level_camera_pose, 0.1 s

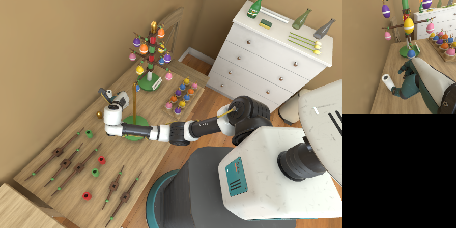R -172 813 583, -52 68 51, 70 0 71, 27, tips 15 18 124, 15 76 125, 6 43 74, -10 40 66, -21 39 60. Base. Camera 904, 14 84 52, 99 -16 0
R457703396448568551570500571027t500500500i500500500m500500500r500500500l500500500 B500500500

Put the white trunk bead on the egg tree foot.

R457704396448568551570500571028t499499500i501500500m500500499
